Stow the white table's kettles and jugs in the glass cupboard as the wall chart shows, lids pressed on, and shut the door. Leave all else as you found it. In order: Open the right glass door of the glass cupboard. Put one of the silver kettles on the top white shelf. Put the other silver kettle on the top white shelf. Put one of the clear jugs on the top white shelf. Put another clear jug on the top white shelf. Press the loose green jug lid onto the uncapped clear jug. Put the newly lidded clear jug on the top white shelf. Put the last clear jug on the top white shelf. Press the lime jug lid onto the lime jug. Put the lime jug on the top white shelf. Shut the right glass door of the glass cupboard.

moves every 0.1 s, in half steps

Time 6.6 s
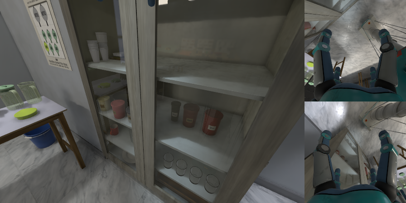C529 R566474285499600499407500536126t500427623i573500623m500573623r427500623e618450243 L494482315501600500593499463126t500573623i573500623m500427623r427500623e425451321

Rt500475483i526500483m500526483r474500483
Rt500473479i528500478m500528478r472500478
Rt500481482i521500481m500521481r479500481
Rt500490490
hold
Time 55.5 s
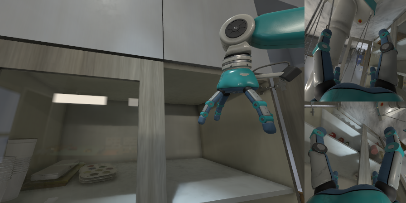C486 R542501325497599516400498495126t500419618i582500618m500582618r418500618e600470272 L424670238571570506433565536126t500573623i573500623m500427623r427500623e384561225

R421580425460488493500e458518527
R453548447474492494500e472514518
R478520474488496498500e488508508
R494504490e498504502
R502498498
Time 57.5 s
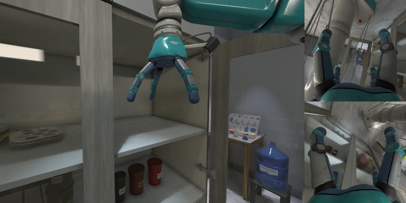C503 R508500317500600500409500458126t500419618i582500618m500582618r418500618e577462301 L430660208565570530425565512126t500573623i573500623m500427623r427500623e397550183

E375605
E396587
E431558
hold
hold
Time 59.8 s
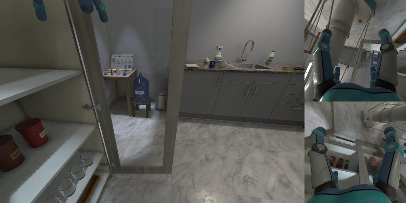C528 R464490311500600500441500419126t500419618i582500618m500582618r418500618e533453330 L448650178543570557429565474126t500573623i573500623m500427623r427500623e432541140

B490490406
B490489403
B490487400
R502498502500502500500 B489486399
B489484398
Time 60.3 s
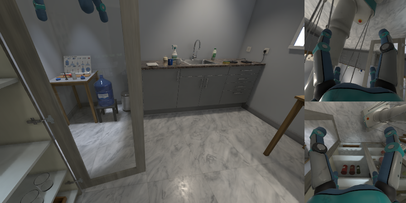C528 R463493309500600500442500419126t500419618i582500618m500582618r418500618e536456329 L449653176542570558429565473126t500573623i573500623m500427623r427500623e432544140

L500498500 B488483399
B489481402
B489479404
B489478407
B488476414
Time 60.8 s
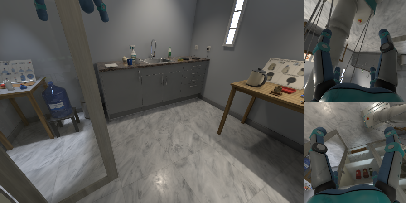C528 R464490313500600500440500420126t500419618i582500618m500582618r418500618e533453332 L447651180543570557428565475126t500573623i573500623m500427623r427500623e431541142

L500498498 B489474417
B489472423
B490471429
B490469434
B492468440
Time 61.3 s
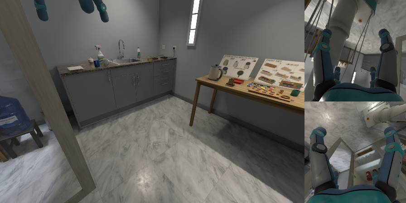C528 R466491309500600500441500419126t500419618i582500618m500582618r418500618e534453329 L451651176542570558429565473126t500573623i573500623m500427623r427500623e435542137

R498498498 L502498496 B493467446
R500498502 B495466454
B497465460
B500464470
R498498498500498500500 L502498498 B502464481
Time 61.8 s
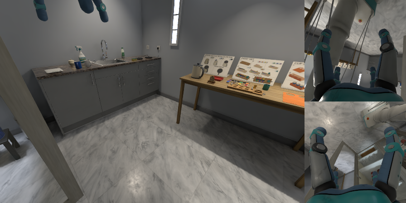C528 R465493312500600500442500419126t500419618i582500618m500582618r418500618e533456333 L451653179542570558429565473126t500573623i573500623m500427623r427500623e435544140

B504463487
B507463486
R502496498 B510462486
B512462494
B513462495
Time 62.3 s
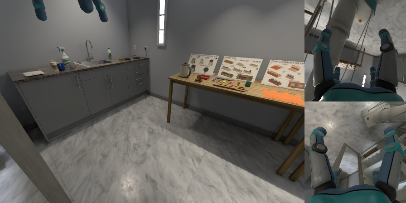C528 R462492308500600500443500418126t500419618i582500618m500582618r418500618e531455329 L449652175542570558429565473126t500573623i573500623m500427623r427500623e434543136

R498498498 B515462489
B517461484
B519461478
B521461471
B522461466
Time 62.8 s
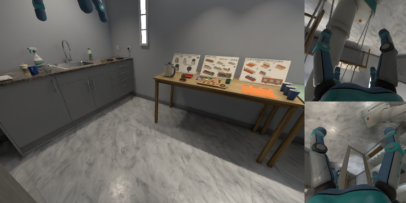C528 R462492313500600500442500418126t500419618i582500618m500582618r418500618e532455334 L448652179542570558429565473126t500573623i573500623m500427623r427500623e431543143

B523460462
R502498500 L500498500 B525459459
B526458454
B527458449
B528458446
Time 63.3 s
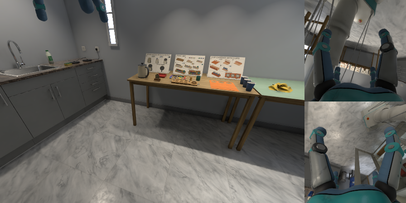C528 R466489316500600500440500420126t500419618i582500618m500582618r418500618e535452334 L449649183543570557428565475126t500573623i573500623m500427623r427500623e432540145

B529456444
B530455441
L500498502 B530455437
R502498502 B530454435
B531453435
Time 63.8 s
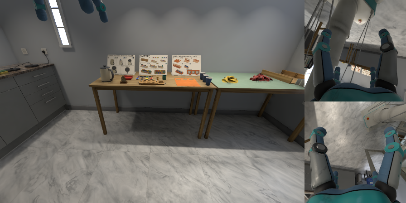C528 R463492308500600500442500418126t500419618i582500618m500582618r418500618e534455329 L449652175542570558429565473126t500573623i573500623m500427623r427500623e430543140

B531451434
B530450431
B530449430
B531447432
B530445433
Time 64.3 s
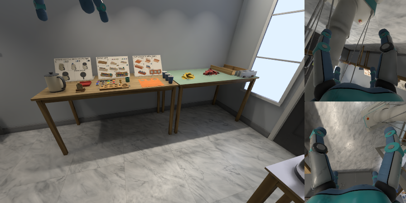C529 R463494310500600500442500419126t500419618i582500618m500582618r418500618e534457332 L448654177542570558429565473126t500573623i573500623m500427623r427500623e429545143

B529444432
B528442433
B528441436
B527439438
B525438440
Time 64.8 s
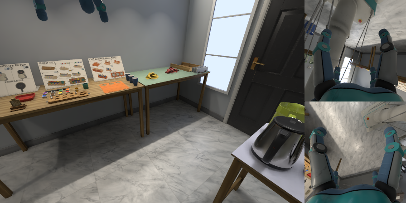C528 R462489311500600500441500419126t500419618i582500618m500582618r418500618e531452331 L447650178543570558429565474126t500573623i573500623m500427623r427500623e431540140

B524436443
L502498500 B523434447
B522432451
B521431454
B522430458
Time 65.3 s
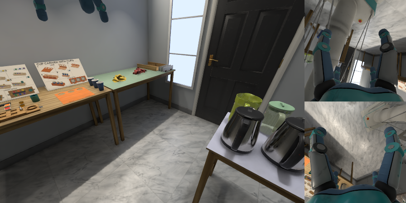C528 R461491308500600500441500419126t500419618i582500618m500582618r418500618e530454327 L446652175543570558429565474126t500573623i573500623m500427623r427500623e430542136

B523428464
B524427468
B523427470
B521427475
B519426482
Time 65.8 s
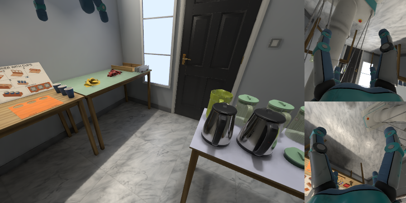C528 R462493306500600500443500418126t500419618i582500618m500582618r418500618e531456327 L449654172541570558429565472126t500573623i573500623m500427623r427500623e432544135

B517425489
B515424494
R500498500 B513424499
L502498498 B510423505
B507422511
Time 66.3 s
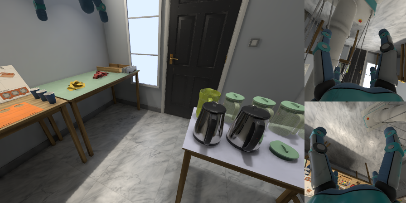C529 R463494310500600500442500418126t500419618i582500618m500582618r418500618e532456330 L449654177542570558429565473126t500573623i573500623m500427623r427500623e434545138

hold
hold
hold
hold
hold
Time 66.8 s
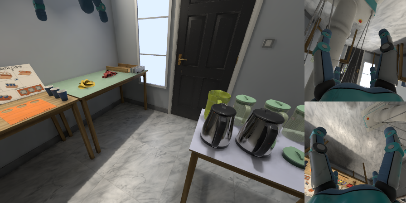C528 R463494309500600500442500419126t500419618i582500618m500582618r418500618e532457330 L450654177542570558429565473126t500573623i573500623m500427623r427500623e434545138

hold
hold
hold
hold
hold
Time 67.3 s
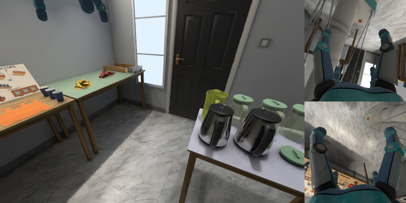C528 R460492308500600500445500417126t500419618i582500618m500582618r418500618e529455330 L451652174541570559430565471126t500573623i573500623m500427623r427500623e436543135

R524508511500504500500e524490509 B501501492
R545524531500508500500e555492522 L498498506500502500500
R561540547498510500500e575508530 L506498506
R577542534500510500500 L494498496
R584544535502510500500
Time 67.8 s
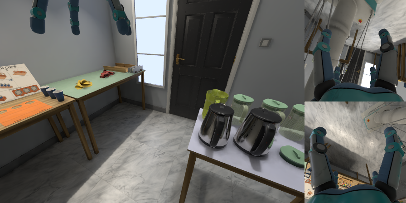C529 R475501316500600500437500422126t500419618i582500618m500582618r418500618e546457334 L449654176542570558429565473126t500573623i573500623m500427623r427500623e434545137

R578548542500510500500 L504498496500498500500
R576550550498512500500
R578548548500512500500 L502498500
R582546544502510500500
R584546542500510498500 L502496496
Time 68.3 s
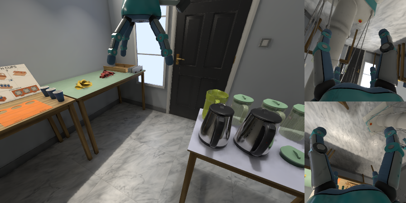C529 R496514328499600500430500429126t500419618i582500618m500582618r418500618e569465337 L450654176542570558429565473126t500573623i573500623m500427623r427500623e434545137

R582548544500512498500
R580548546500512500500
R580548546500512500500
R582546546500512500500
R584546544500512498500
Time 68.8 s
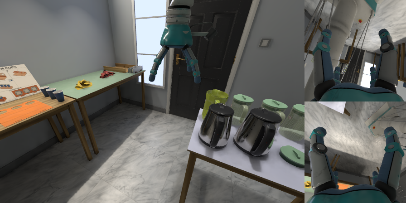C528 R518528341499600500422499437126t500419618i582500618m500582618r418500618e591469333 L450654176542570558429565473126t500573623i573500623m500427623r427500623e434544137

R582546546500512498500
R580548546500512500500
R580548546502512500500
R582546546502512500500
R582546546500512500500
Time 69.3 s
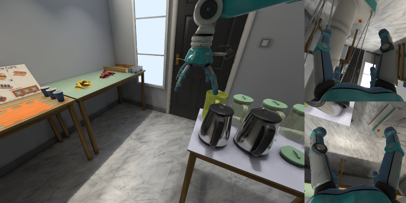C528 R539541354500600500416500446126t500419618i582500618m500582618r418500618e605469326 L450654176542570558429565473126t500573623i573500623m500427623r427500623e434544137

R582548546500512500500
R582548546500512500500
R582546546500512500500
R580546546500512498500
R580546546502510498500
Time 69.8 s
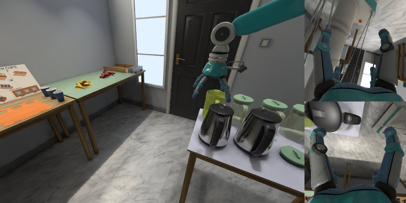C528 R561555366500600500410500456126t500419618i582500618m500582618r418500618e611472322 L450654176542570558429565473126t500573623i573500623m500427623r427500623e434544137

R580546546502510500500
R578544544500512500500
R572542538500512500500e496520502 L500498500
R558532530500508500500e494516504
R542522524502506500500 L500498502
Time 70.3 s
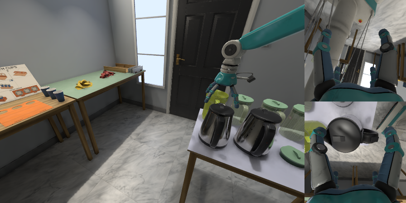C528 R580566377500600500406500465126t500419618i582500618m500582618r418500618e612477322 L450654176542570558429565473126t500573623i573500623m500427623r427500623e434544137

R522512512
hold
R500496500
hold
hold
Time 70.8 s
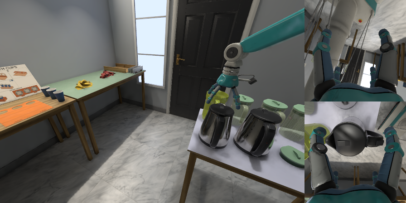C528 R584569379500600501406500466126t500419618i582500618m500582618r418500618e611478322 L450654176542570558429565473126t500573623i573500623m500427623r427500623e434545138

hold
hold
hold
R498498500
hold
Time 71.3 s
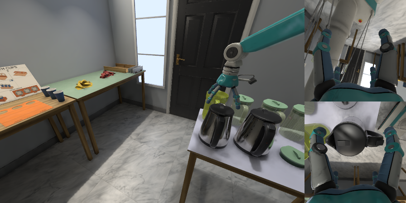C528 R584569379500600501406500466126t500419618i582500618m500582618r418500618e611478322 L450654176542570558429565473126t500573623i573500623m500427623r427500623e434545138

hold
hold
R516516508500502500500
R530538516
R528558516498504500500
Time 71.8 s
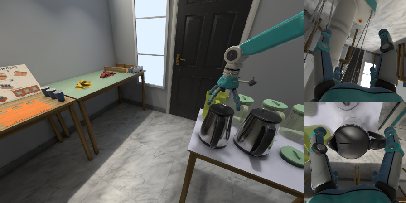C528 R587573381500600501406500467126t500419618i582500618m500582618r418500618e610481323 L450654176542570558429565473126t500573623i573500623m500427623r427500623e434545138

R518564510
R508556504
R502544500t500502502i495500503m500496503r504500503
R500536500t500510505i487500505m500488505r512500505
R502530500t500510505m500488505r512500505
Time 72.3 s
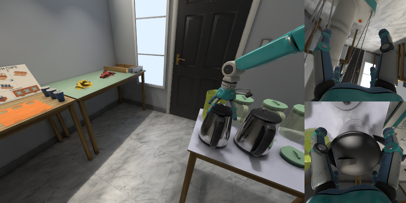C528 R589587382500600500405500468126t500421619i578500620m500579620r421500620e605492324 L450654176542570558429565473126t500573623i573500623m500427623r427500623e434545138

R502518500t500510504i489500503m500488504r512500504
Rt500506501i489500501m500490501r510500501
Rt500505501i487500501m500486501r513500501
Rt500504500i487500500m500488500r512500500
Rt500506500i501500500m500488500r499500500
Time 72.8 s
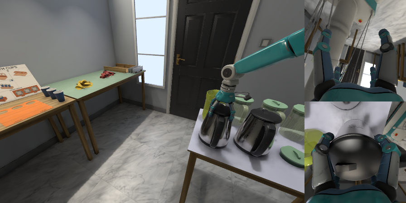C528 R589590382500600500405500468115t500433623i562500623m500561623r436500623e604494324 L450654176542570558429565473126t500573623i573500623m500427623r427500623e434545138

Rt500510500i501500500m500501500r499500500
R500496500t500506502i485500502m500487502r515500502
Rt500522503i461500498m500463498r540500499
Rt500537500i441500487m500440486r559500488
Rt500543497i438500483m500437481r563500484
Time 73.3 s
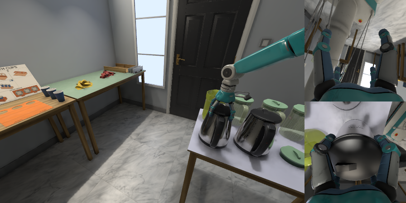C528 R589589382500600500405500468110t500437624i561500623m500560623r438500623e604494324 L450654176542570558429565473126t500573623i573500623m500427623r427500623e434545138

hold
Rt500542497
hold
hold
hold
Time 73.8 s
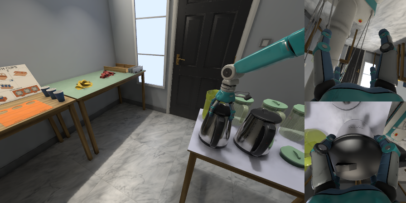C528 R589589382500600500405500468109t500437624i561500623m500560623r438500623e604494324 L450654176542570558429565473126t500573623i573500623m500427623r427500623e434545138

R498472500
R498442498
R498410498502498500500
R494390488500494500500e534420486
R486384478500488500500e534418482
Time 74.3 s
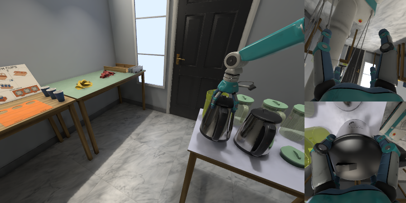C528 R588574381500600501406500466109t500437624i560500623m500560623r438500623e610482322 L450654176542570558429565473126t500573623i573500623m500427623r427500623e434545137

R478390466500484500500i439501483r562501484e530422478
R474396460500480500500i439501483r562501484
R472396456498478500500i439502483r562502484
R470396456498476500500i439502483r562502484
R470396456498476502500i439502483r562502484
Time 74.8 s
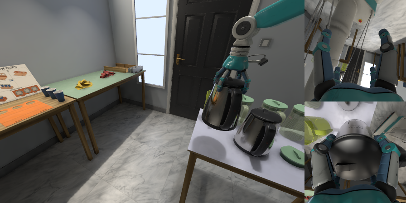C528 R581546371501600501414501449109t500437624i560500623m500560623r438500623e618463314 L450654176542570558429565473126t500573623i573500623m500427623r427500623e434544137

R470396458498476502500i439502483r562502484
R470398456498476500500i439502483r562502484
R472398456500478500500i439502483r562502484
R472398456500478500500i439502483r562502484
R470398458498478500500i439502483r562502484
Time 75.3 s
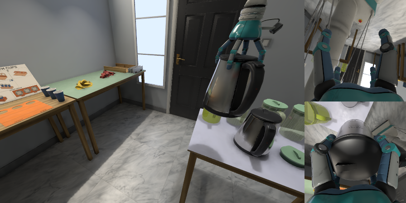C528 R574523361500600501425501434109t500437624i560500623m500560623r438500623e622452306 L450654176542570558429565473126t500573623i573500623m500427623r427500623e434544137

R470398458498476500500i439502483r562502484
R472402460498478500500i439502483r562503484
R474410462498480500500i439503483r562503484
R480426468498484500500i439503483r562503484
R486444478500488500500i439503483r562503484
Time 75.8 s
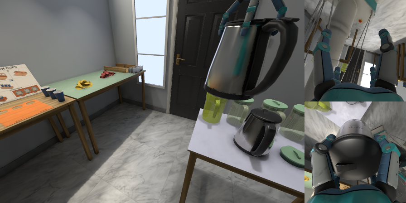C528 R567498350500600500440500420109t500437624i560500623m500560623r438500623e623448303 L450654176542570558429565473126t500573623i573500623m500427623r427500623e434544137

R492468488i439503483r562503484
Ri439503483r562503484
Ri439503483r562503484
Ri439503483r562503484
Ri439503483r562503484
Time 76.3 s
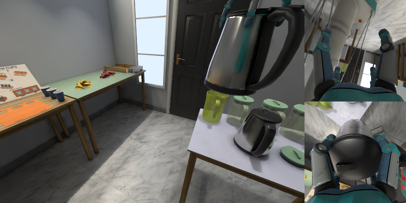C528 R566493348500600501444501417109t500437624i560500623m500560623r438500623e623448303 L450654176542570558429565473126t500573623i573500623m500427623r427500623e434544137

Ri439503483r562503484
R500496498i439504483r562504484
R500496498498500500500i439504483r562504484
Ri439504483r562504484
Ri439504483r562504484
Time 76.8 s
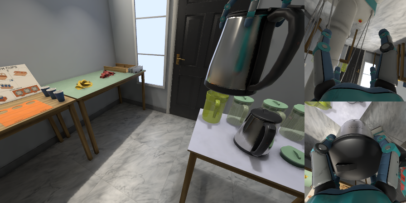C528 R566494348500600500443500418109t500437624i560500623m500560623r438500623e622448303 L450654176542570558429565473126t500573623i573500623m500427623r427500623e434544137

Ri439504483r562504484
Rt500541497i439504483r562504484
Ri439504483r562504484 B499500498
Ri439504483m500437481r562504484 B495500493
Ri439504483r562504484 B490501485
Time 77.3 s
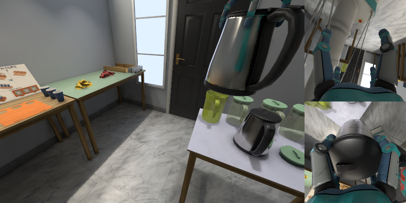C529 R566494348500600500443500418109t500437624i560500623m500560623r438500623e623448301 L450654176542570558429565473126t500573623i573500623m500427623r427500623e434544137

Ri439504483r562504484 B485500478
R508492490i439504483r562504484 B480499473
Ri439504483r562504484 B475499466
Ri439504483r562504484 B471498456
Ri439504483m500437480r562504484 B467498448
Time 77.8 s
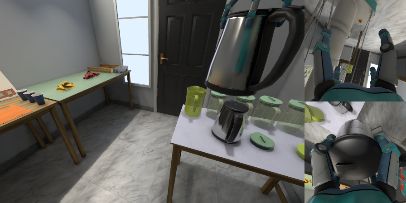C528 R564495344500600500443500418109t500437624i560500623m500560623r438500623e620449298 L446655173542570558429565473126t500573623i573500623m500427623r427500623e430546135

Ri439504483r562504484 B463498439
R504492496i439504483r562505484 B459498430
Ri439504483r562505484 L500498498 B455498422
Rt500540498i439505483r562505484 L500498500500502500500 B452498412
Ri439505483r562505484 B450498404
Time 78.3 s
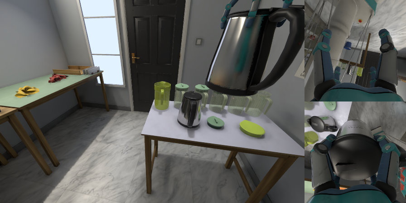C529 R572490342500600500442500419109t500437624i560500623m500560623r438500623e627444295 L451651173543570557428565474126t500573623i573500623m500427623r427500623e434541134

R500494496i439505483r562505484 L498500500 B448499397
Ri439505483r562505484 B447500388
Ri439505483r562505484 B445501384
Ri439505483r562505484 L500498500 B443501383
Ri439505483r562505484 B443501383
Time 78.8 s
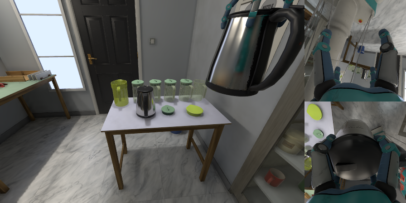C528 R564496348500600500443500418109t500437624i560500623m500560623r438500623e624450296 L446657177542570558429565473126t500573623i573500623m500427623r427500623e429547138

Ri439505483r562505484 B443501384
R500494500i439505483r562505484 B443501385
Ri439505483r562505484 B444502389
Ri439505483r562505484 B446502394
Ri439505483r562505484 B448501399
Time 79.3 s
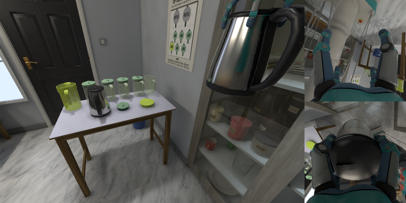C528 R564490347500600500445500417109t500437624i560500623m500560623r438500623e625444296 L449651174541570558429565472126t500573623i573500623m500427623r427500623e433541135

R496496502i439505483r562505484 B451501405
Ri439505483r562505484 B455502412
Ri439505483r562505484 B459502419
Ri439505483r562505484 L498498498 B463502427
Ri439505483r562505484 B468502435
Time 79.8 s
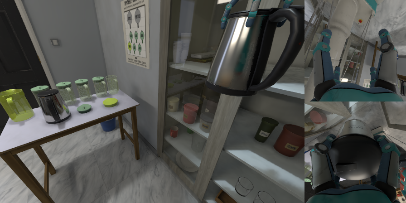C529 R574488346500600500441500419109t500437624i560500623m500560623r438500623e629442299 L453649177543570557428565475126t500573623i573500623m500427623r427500623e436540139

R498496502t500539498i439505483r562505484 L500498500 B473502444
R496494502i439505483r562506484 B477502454
R494494501i439505483r562506484 B482502464
R496494500i439506483r562506484 B488502474
Ri439506483r562506484 L500498500 B494502485
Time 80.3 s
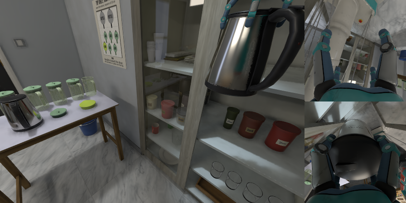C528 R566494348500600500442500418109t500437624i560500623m500560623r438500623e622449302 L447655179543570557428565474126t500573623i573500623m500427623r427500623e430546141

R496494504i439506483r562506484 L500498500500498500500
R494494504i439506483r562506484
Ri439506483r562506484
Ri439506483m500436480r562506484
Ri439506483r562506484
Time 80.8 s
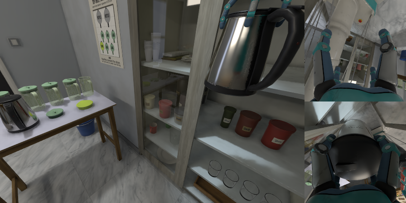C528 R565494349500600500443500418109t500437624i560500623m500560623r438500623e622449303 L447655178542570558429565473126t500573623i573500623m500427623r427500623e431545140

Ri439506482r562506484
Ri439506483m500437481r562506484
Ri439506483r562506484
Ri439506482r562506484
Ri439506482m500437480r562506484 B500500500
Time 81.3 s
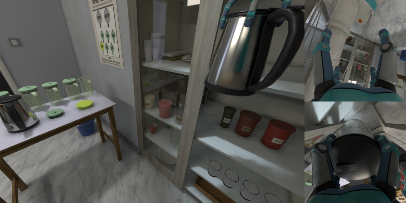C528 R565494349500600500443500418109t500437624i560500623m500560623r438500623e621449303 L447655178542570558429565473126t500573623i573500623m500427623r427500623e431545140

Ri439506482r562506484 B502500498
Ri439506482r562506484 B508500492
Ri439506483r562506484 B516500483
Ri439506483r562506484 B524499472
R496496506t500538499i439506483r562506484 B531499460
